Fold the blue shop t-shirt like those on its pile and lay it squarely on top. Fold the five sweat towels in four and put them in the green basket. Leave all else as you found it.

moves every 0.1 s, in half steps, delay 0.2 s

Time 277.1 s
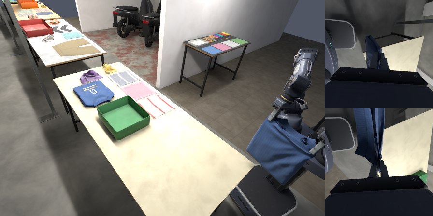C540 R663659432477597488413474459007e720592503 L688659378477597489412474459007e779591382

B496490505
B499497501
B501497500
B501492500
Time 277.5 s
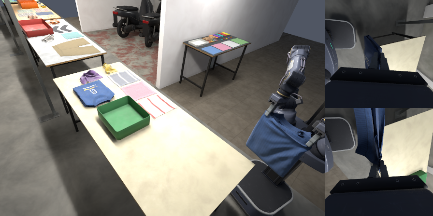C540 R663659440477597488414474456007e717592512 L690659387477597488414474456007e781591394

B502488501
B502485501
B502482502
B502478502
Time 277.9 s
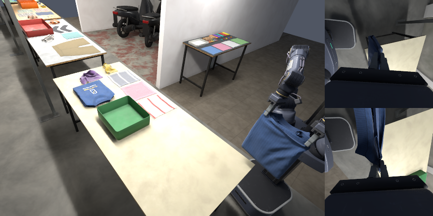C540 R661659442477597488414474456007e716592515 L689659389477597488414474456007e779591396

B503474502
B504472502
B504468503
B504466503
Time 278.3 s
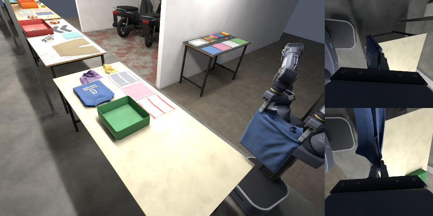C540 R656659449477597488414474456007e711592522 L684659396477597488414474456007e775591404

B504462503
B505459503
B506456504
B506454504
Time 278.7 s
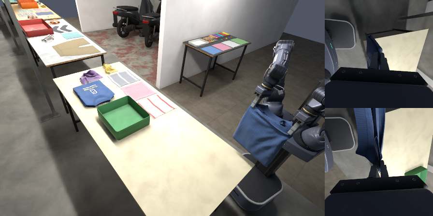C540 R649659458477597488415474455007e702592534 L677659406477597488415474455007e767591416

B506451504
B506448504
B507446505
B507443505
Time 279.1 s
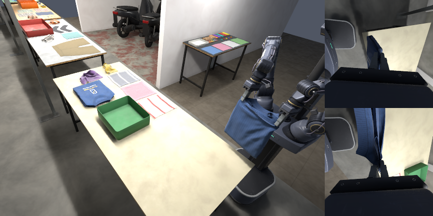C540 R637659475477597487415474454007e690592549 L666659423477597488415474454007e756591432

B507442505
B507438505
B508437505
B508433505
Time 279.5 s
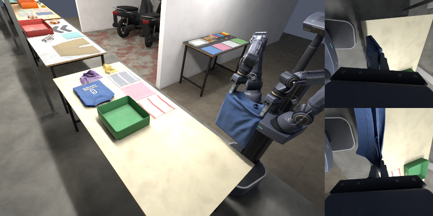C540 R625659491477597487416474453007e675592568 L654659439478597487416474453007e743591453

B508433505
B509431506
B509431506
B509428506
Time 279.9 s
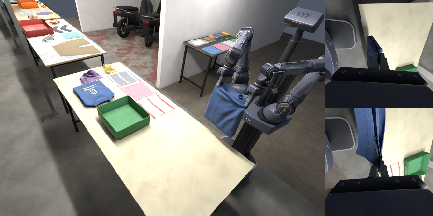C540 R607659514478597487417474451007e657592590 L637659463478597487416474451007e728591476

B509428506
B509426506
B509425506
B509425506
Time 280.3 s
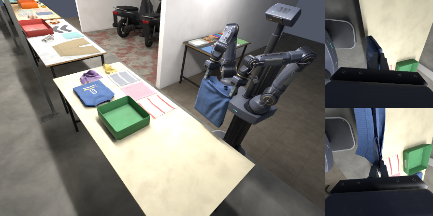C540 R591659534478597486417474450007e638592614 L622659483478597487417474450007e710591500

B510423507
B510422507
B510423507
B510423506
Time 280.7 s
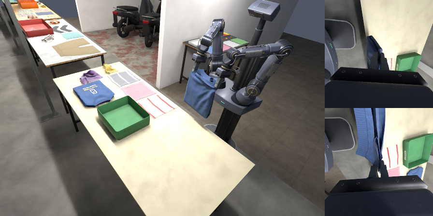C540 R569659560478597486419474448007e617592638 L601659510478597486418474448007e691591526

B510422506
B509422506
B509423507
B510422507
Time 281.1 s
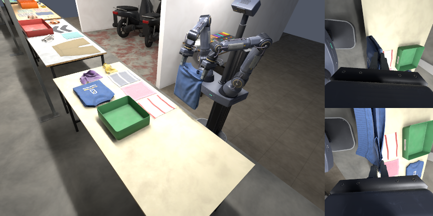C540 R548659584478597485419474447007e594592663 L581659534478597486419474447007e671591552

B510424506
B509425506
B509425506
B509425506
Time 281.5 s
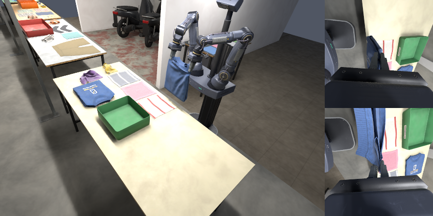C540 R527659608479597485421474445007e572592687 L561659559479597485420474445007e651591578

B509429506
B509428506
B509431506
B509431506
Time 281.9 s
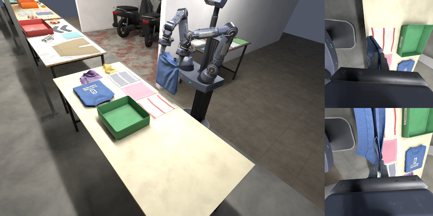C540 R507659629479597484422474444007e550592710 L542659581479597485421474444007e631591602

B508434506
B508435505
B508438505
B508440505
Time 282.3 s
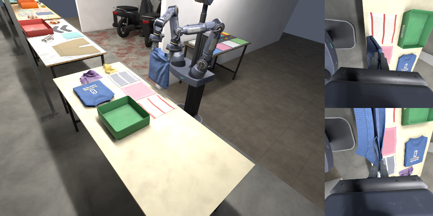C540 R487659649479597484423474442007e530592730 L523659601479597484422474442007e612591624

B507442505
B507444505
R502498504 B506448504
B506450504
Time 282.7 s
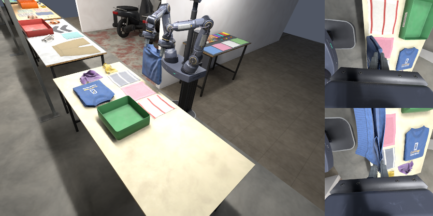C540 R472659664480597484423474441007e511592748 L509659617480597484423474441007e595591643

B506453504
B506456504
B505458503
B504461503
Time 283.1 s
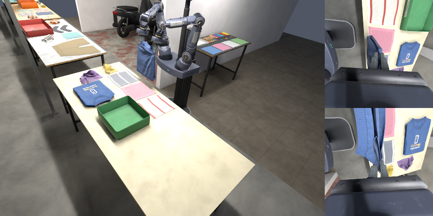C540 R455659681480597483424474440007e495592763 L493659634480597484424474440007e581591658

B504464503
B504467503
B504471502
B503475502
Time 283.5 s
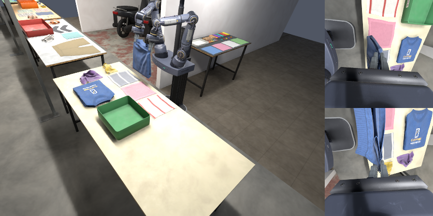C540 R444659692480597483425474440007e483592774 L482659645480597484425474440007e569591671

B503477502
B502481502
B502484502
B501488501
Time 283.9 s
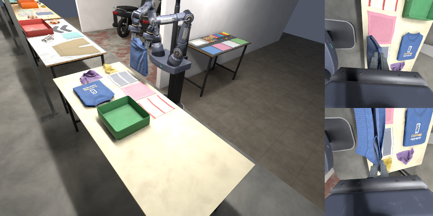C540 R436659699480597483425474439007e474592782 L474659653480597484425474439007e561591679

B501491500
B501495500
hold
hold
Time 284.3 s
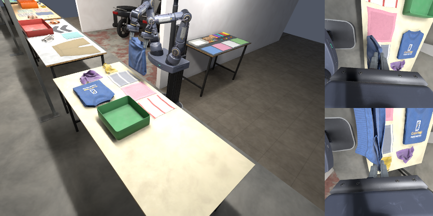C540 R432659703480597483425474439007e470592786 L470659657480597483425474439007e558591683

hold
hold
hold
hold
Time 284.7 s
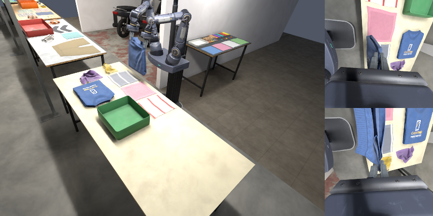C540 R432659703480597483425474439007e470592786 L470659657480597484425474439007e557591683

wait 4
B503499503
B511497509
B521495518
B531492526
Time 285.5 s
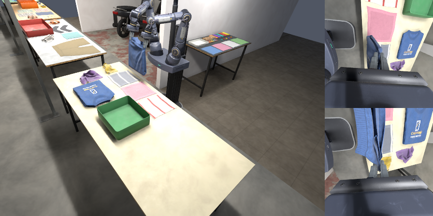C540 R431659702480597483426474438007e469592785 L470659656480597483426474438007e557591683

B541490534
B548489540
B554488546
B561486552
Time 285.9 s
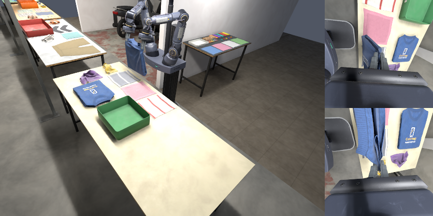C540 R422659687482597481431474432007e455592775 L464659645482597482431474433007e550591679

B565486555
B568486558
B567486557
B566485556
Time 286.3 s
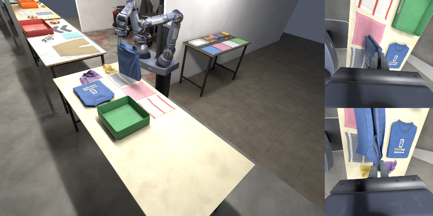C540 R409659658485597479442474423007e429592751 L457659623485597479442474423007e537591671

B564486554
B561487552
B556488547
B548489541
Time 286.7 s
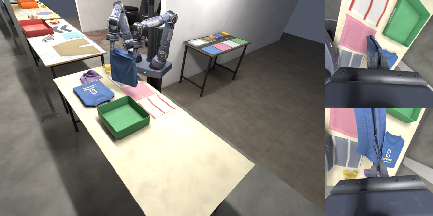C540 R400659625489597477456474414007e404592720 L453659598488597477456474414007e524591659

B540490535
B532492528
B524494520
B513496511
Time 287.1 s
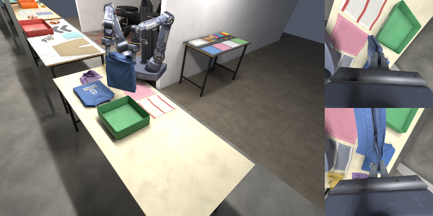C540 R397659601491597475466474409007e390592694 L454659580491597476466474409007e517591648

hold
hold
hold
hold
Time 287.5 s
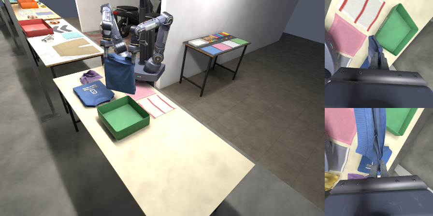C540 R397659595492597475469474408007e385592686 L454659576492597476469474408007e514591645

hold
hold
hold
hold
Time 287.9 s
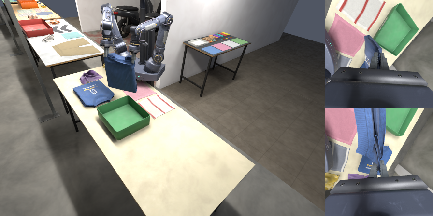C540 R397659595492597475469474409007e386592686 L454659576492597476469474409007e514591645

hold
hold
hold
hold
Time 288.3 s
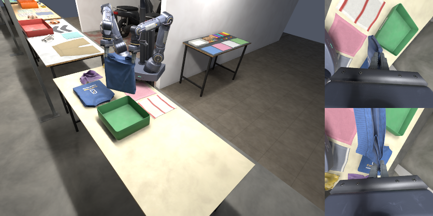C540 R397659595492597475469474409007e386592686 L454659576492597476469474409007e514591645

hold
hold
hold
hold
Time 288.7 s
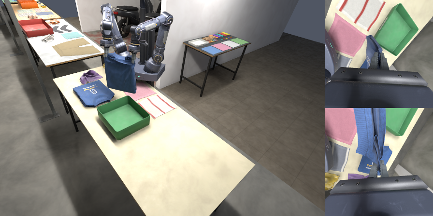C540 R397659595492597475469474409007e386592686 L454659576492597476469474409007e514591645

hold
hold
hold
hold
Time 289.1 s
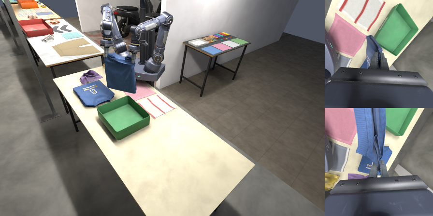C540 R397659595492597475469474409007e386592686 L454659576492597476469474409007e514591645

hold
hold
hold
hold
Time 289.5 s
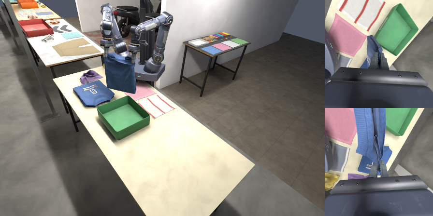C540 R397659595492597475469474409007e386592686 L454659576492597476469474409007e514591645

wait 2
R494498500502496499500 L496498506502496499500
R486498496506490498500 L491498510506492498500
R479498495508488499500 L485498512508492497500
R479498495508488499500 L485498512508492497500
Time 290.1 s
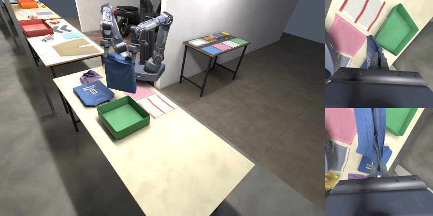C540 R397659595492597476470474408007e386592685 L454659576492597476470475408007e513591645

R478498493508488499500 L483498512508490499500
R476498493509486497500 L482498515510490499500
R474498492510486499500 L480498516510490499500
R471496491510484499500 L478498516512490498500
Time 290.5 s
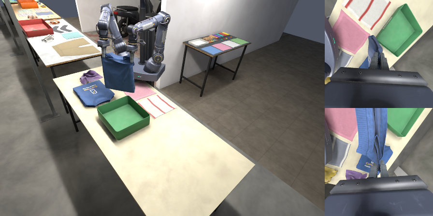C540 R392659593495598481478481404007e386592682 L450659578495598481475481405007e508590644

R471496491512482498500 L476498517512488498500
R469498490513482500500 L473498520514486497500
R467498490515482499500 L471498521514486497500
R466498489515480499500 L471496519514486497500
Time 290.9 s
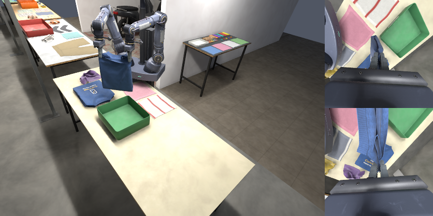C540 R386658591499599489489489401007e387592675 L445658581498599489483489402007e501590643

R466498489515480501500 L469498520515486499500
R466498489515480501500 L468498522515486499500
R464498489515478501500 L466498525517484500500
R462498490516478503500 L464498525517484500500
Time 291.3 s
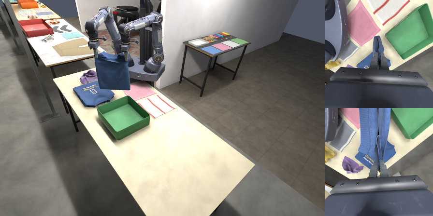C540 R379658588500600500503500400007e387594666 L438658585500600500493500400007e492591642

R462498490517478505500 L461498527517484500500
R463498492517478505500 L461498527517486500500
R464498494517478505500 L459500527518486502500
R462500494517476505500 L458500530518484502500
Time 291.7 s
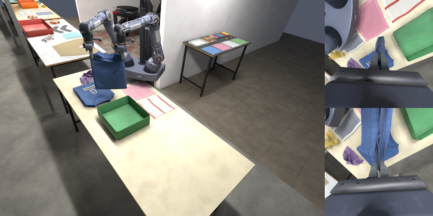C540 R370658585498599512519512403007e387598656 L430658590500599512504512401007e484593639

R462500494517476507500 L456500531518484502500
R461500497518478509500 L456502531518484504500
R461500497518478509500 L454502531518486504500
R462502501518480509500 L454502533518486504500
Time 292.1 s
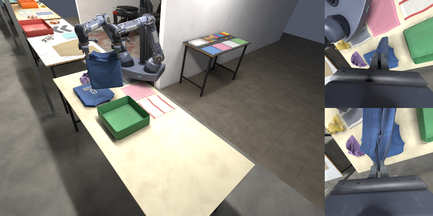C540 R363658583492597521533523408007e386603646 L422658595497597523514523404007e478595637

R463504503516480509500 L453502534518486504500
R462504505516480509500 L453504536519486506500
R460504508516480509500 L451504536517488507500
R461504510515480512500 L451504536517488507500
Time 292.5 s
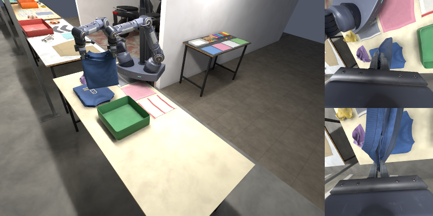C540 R353659583481593533546538420007e385608639 L410659602491593536524538410007e472597635

R462504513513482512500 L453506536517488507500
R463506515515484512500 L452508538517488507500
R462506518515484512500 L453508540517490507500
R462508518513484512500 L453506540517492507500
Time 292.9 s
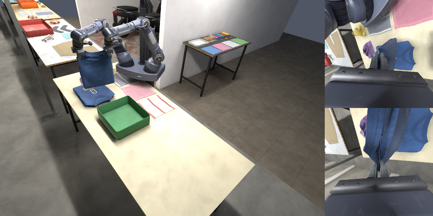C540 R344660584469587539553550431007e385610637 L399660609483587547530550418007e468600633

R463506522510486511500 L454506538515492507500
R463506522512486511500 L453508540515492507500
R464506523511488513500e505496502 L455508539515492507500e475514502
R466508523511488513500 L456510539515492507500
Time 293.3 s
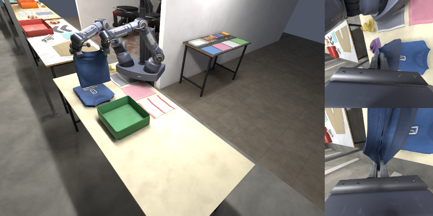C540 R336662588458580543555560443007e384610637 L388662617476580555532560427007e463602633

R466508525510488511500 L458508538513494508500
R468508524510488511500 L460508537513494506500
R468508524508490512500 L460508537513494506500
R470508523508490512500 L462510537513496506500
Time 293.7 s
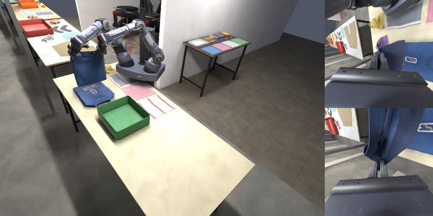C540 R328665592448572545555569453007e385609639 L378665625469572562533569435007e459605633

R470508523508490510500 L465508534512496509500
R472508523508492510500 L466508531511496507500
R473506525508492510500 L469506532511496507500
R475506524506492511500 L468508530511496507500
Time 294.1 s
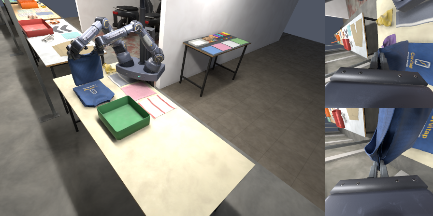C540 R320667597439565545552576461007e384607641 L369667632464565567531576443007e455607633

R478504521505492509500 L470506530508496506500
R479506518505494509500 L474506528508496506500
R479506518505494509500 L476506528508496506500
R481504517505494509500 L476504523508498506500
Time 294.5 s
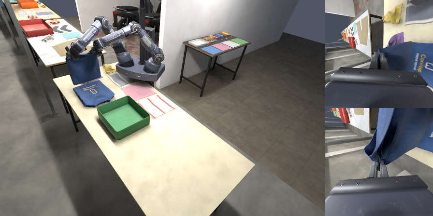C540 R314669602433559545549581468007e383606643 L362669638459559570530581449007e451610633

R483502517505494507500 L478504523508498504500
R484504516505496507500 L482504521508498504500
R486504515502496506500 L485502518506498504500
R489502512502496506500 L486502515504498505500
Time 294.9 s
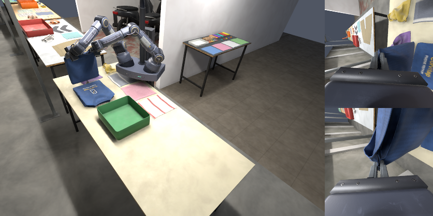C540 R309670605428553544546585472007e383606644 L356670643456554572528584454007e448613633

R494498508 L493502511
hold
hold
L504496501502500499500
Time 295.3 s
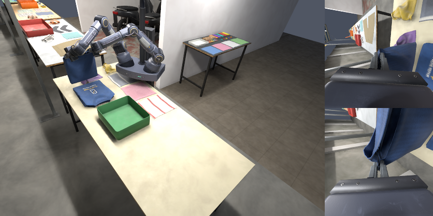C540 R307671607425550543543587475007e382606644 L353671646454550573527586457007e447614633

hold
L503498501
R504496499
hold
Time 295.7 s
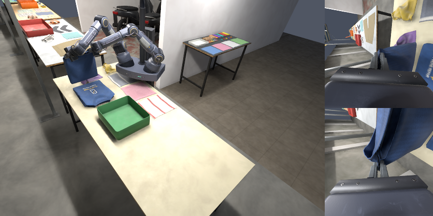C540 R307671607425550543543587475007e382605644 L353671646454550573527586458007e447614633

hold
hold
hold
hold
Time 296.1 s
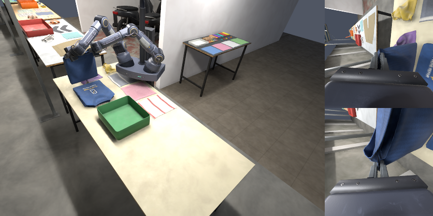C540 R307671607425550543543587475007e383606644 L352671646454550573527586458007e447614633

hold
hold
hold
hold
hold
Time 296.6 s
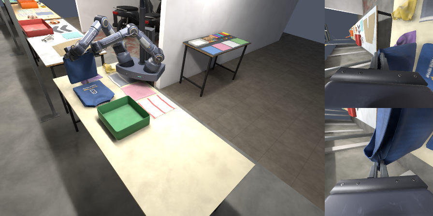C540 R307671607425550543543587475007e383606644 L352671646454550573527586458007e447614633

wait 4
R504498501
R508502497 L509502497
R514506491 L514506493
R517506488 L517508488e501498497
R517508488 L517508488e501500497
